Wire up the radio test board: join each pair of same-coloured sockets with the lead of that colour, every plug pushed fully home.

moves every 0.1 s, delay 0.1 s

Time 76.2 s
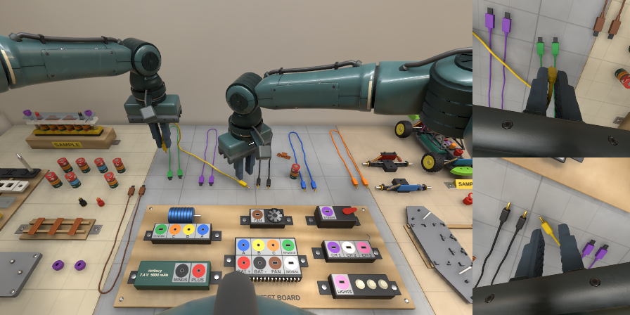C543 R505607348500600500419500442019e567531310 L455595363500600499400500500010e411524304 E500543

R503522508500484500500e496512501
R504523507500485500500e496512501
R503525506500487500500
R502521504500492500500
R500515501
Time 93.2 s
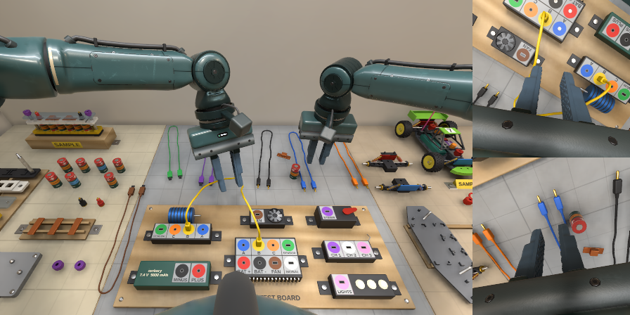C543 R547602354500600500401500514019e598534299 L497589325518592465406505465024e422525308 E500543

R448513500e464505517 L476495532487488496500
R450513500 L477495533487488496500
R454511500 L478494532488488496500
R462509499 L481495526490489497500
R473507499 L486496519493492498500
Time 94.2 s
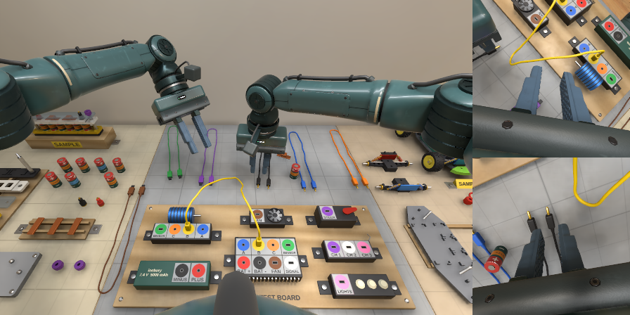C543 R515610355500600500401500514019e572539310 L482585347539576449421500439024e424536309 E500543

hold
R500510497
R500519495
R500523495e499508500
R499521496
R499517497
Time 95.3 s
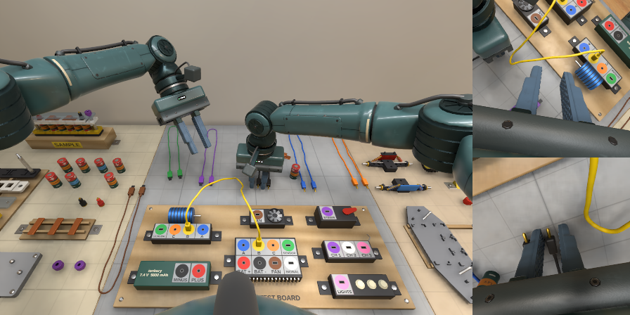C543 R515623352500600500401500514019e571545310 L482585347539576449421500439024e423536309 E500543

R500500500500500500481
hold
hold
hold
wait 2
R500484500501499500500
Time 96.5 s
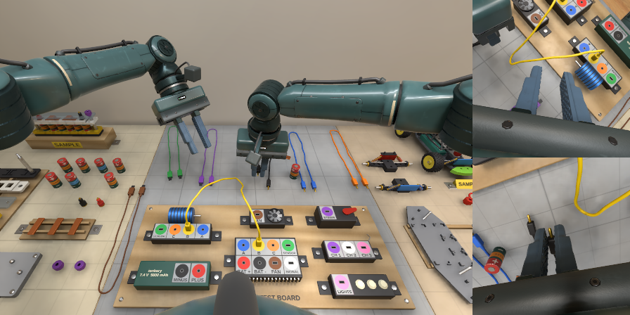C543 R514607351497600509400497506010e577536308 L482585347539576449421500439024e423536309 E500543

R496490497514488504500
R496493497514488504500
R496495498514488504500
R496495498514488504500 L501500500
R496495497514487504500 L510500500
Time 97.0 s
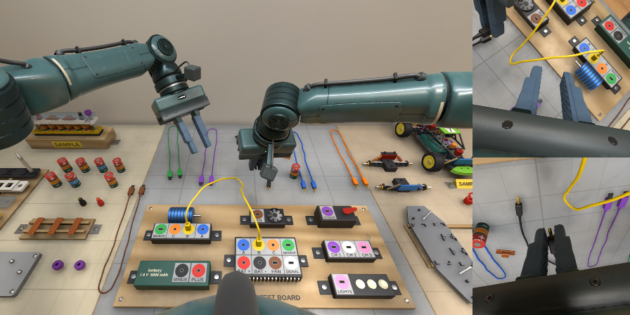C543 R511600349486593533402491482010e587532305 L482585347539576449421500439024e423535309 E500543

R495496497514487504500 L521500500e515498503
R495497497514488504500 L531500500e523497504
R496497497514488504500 L537500501
R496497497514488504500 L536500501
R495497497514488504500 L533501500
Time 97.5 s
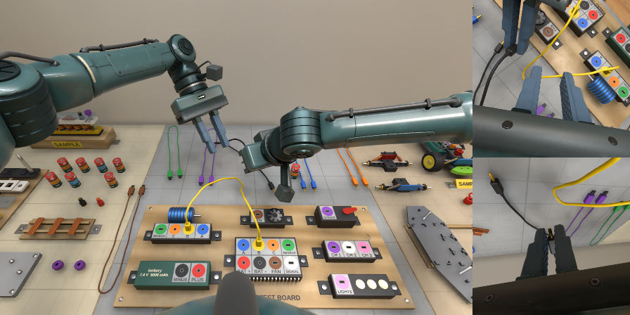C543 R509598348469580551410493457010e595534301 L494585347539576449421500439024e433535311 E500543

R495497496514488504500 L525500500
R496497496513489504500 L517500500
R498498498508493503500 L509500500
R499499499503497501500
R499500500
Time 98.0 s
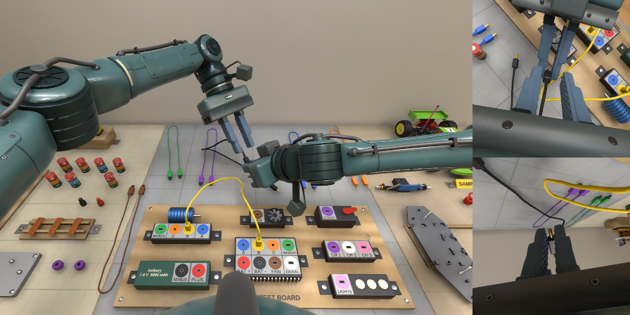C543 R507597346453565560421499439010e602540296 L506585347539576449421500439024e444537312 E500543

hold
hold
L500506500
L499515501
L499519500
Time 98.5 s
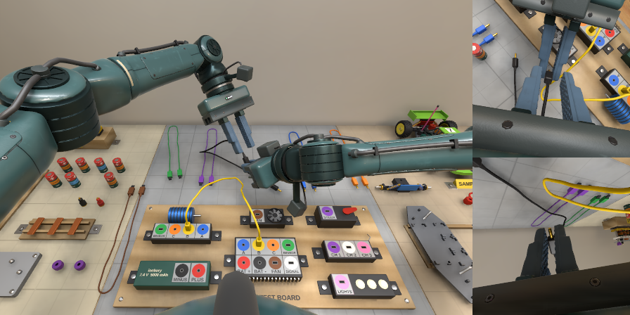C543 R507597346453564560421500438010e602540296 L506586347539576449421500439024e444538312 E500543

L501516499
L502510498
L501504498
hold
hold
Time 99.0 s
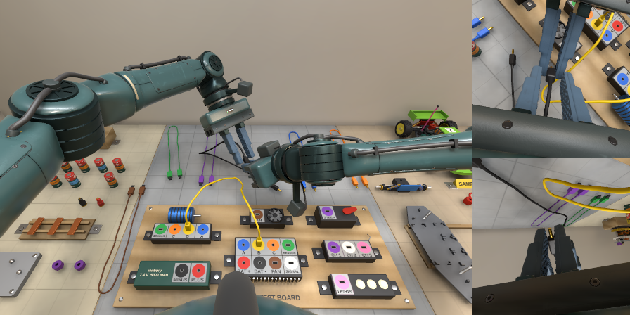C543 R507597346453564560421500439010e602540296 L506593346539576449421500439024e444541312 E500543

L500500500500500500476
hold
hold
hold
L500500500
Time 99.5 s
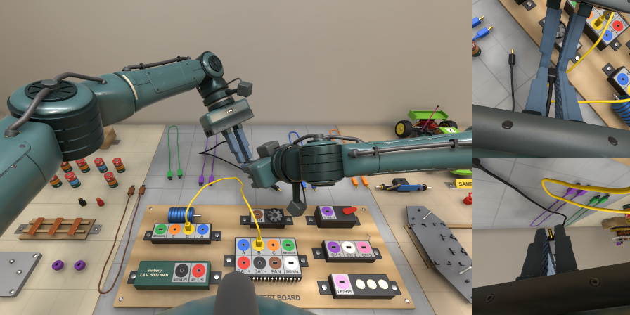C543 R506597346452564560421499438010e602540296 L506593346539576449421500439011e444541312 E500543

hold
hold
R501500500500501500513
hold
hold
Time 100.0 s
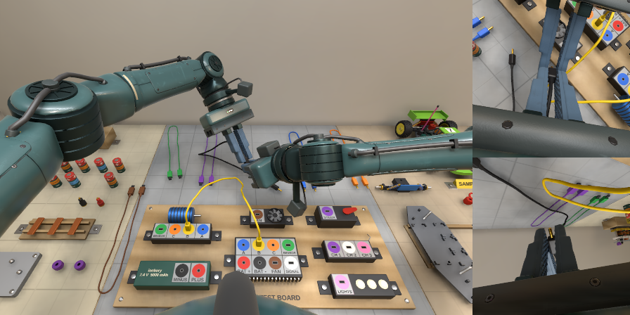C543 R507597346453564560421500439015e602540296 L506593346539576449421500439010e444541312 E500543

hold
hold
hold
R507498494498500498500e504490498 L492497507503502501500
R514496489495500496500 L484495513506505502500
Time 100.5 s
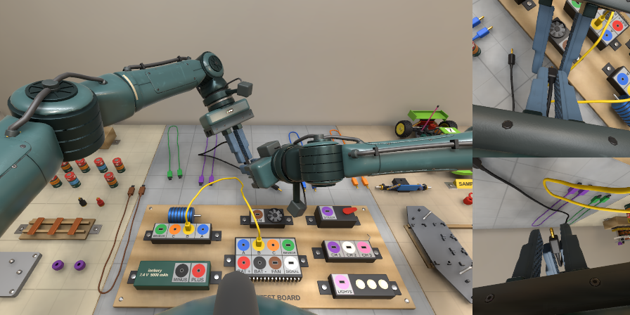C543 R507597346453564561421500439023e602541296 L506593346539576449421500439010e444541312 E500543

R516496492491501493500 L481497513508508503500
R515500498487502491500 L481501511510510504500
R513501502486502490500 L481501510512511504500
R512501503486502490496 L481501509512511504500
R511501503486502490500 L482502509512511504500e489486499
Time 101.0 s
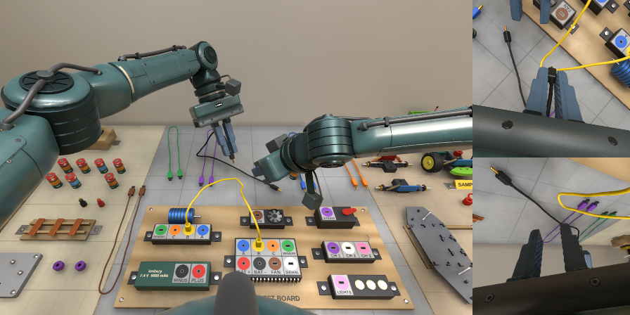C543 R514596343462578550420499441023e602530296 L498593352529585456413504450010e443538312 E500543

R511501504486502490500e485485506 L483503508512511505500
R510502504486502491500 L483502508512511505500
R510502504486502490500 L483501508512511504500
R510503503487502490500 L484502508512511504500
R510504504487502490500 L484502508512511504500
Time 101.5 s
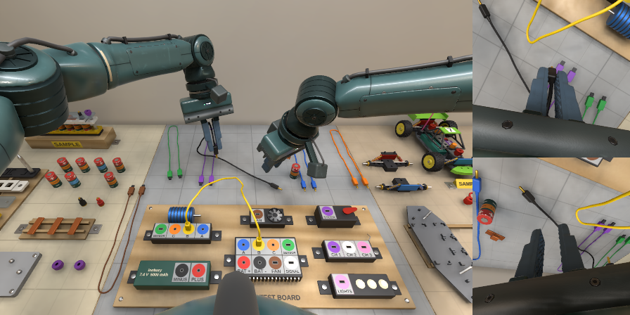C543 R520596345481595526417499444019e594522299 L487593357513596474404505473010e436530311 E500543

R510507503486502491500 L484502508512511504500
R509510503487502491500 L484502508512511504500
R507515502490502493500 L485502507511511504500
R504516501493501495500 L487501507510510503500
R503511501 L492500504506506502500
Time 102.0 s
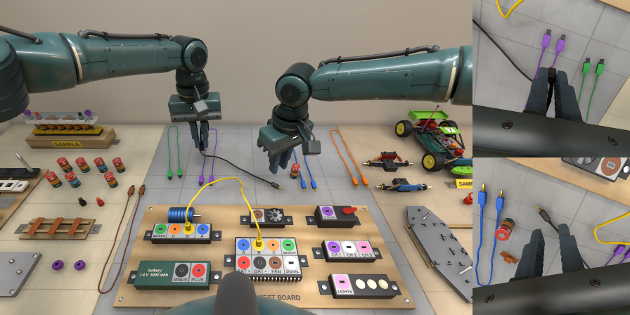C543 R525601347498600503415499447019e585525305 L478594362502600495400502495010e428525309 E500543

hold
L500500500
hold
hold
R502508501500493500500e498500501
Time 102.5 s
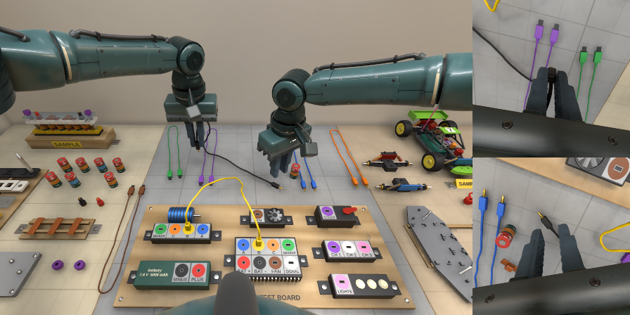C543 R526604347500600500415500447019e584527305 L476594363500600500400500501010e426524309 E500543

R504516503500485500500e498506502
R504520504500482500500
R504521504500482500500
R504522503500483500500
R504522503500485500500
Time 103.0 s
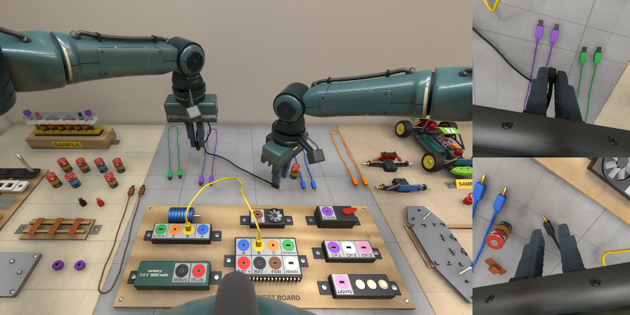C543 R528612349500600500431500428019e583531306 L476595363500600500400500500010e426524309 E500543

R503520502500491500500
R501516501500497500500
R500510501500499500500
hold
R500501500
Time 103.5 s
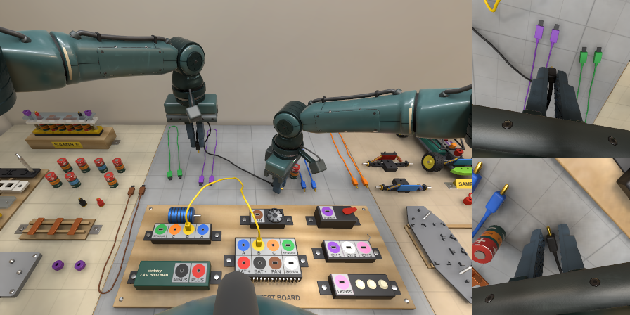C543 R529622350500600499443499418019e582537307 L476595363500600500400500500010e426524309 E500543

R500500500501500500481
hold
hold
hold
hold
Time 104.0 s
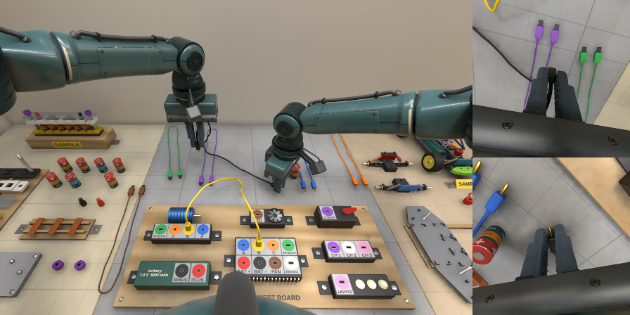C543 R529622350500600500443500418010e582537307 L476595363500600500400500500010e426524309 E500543

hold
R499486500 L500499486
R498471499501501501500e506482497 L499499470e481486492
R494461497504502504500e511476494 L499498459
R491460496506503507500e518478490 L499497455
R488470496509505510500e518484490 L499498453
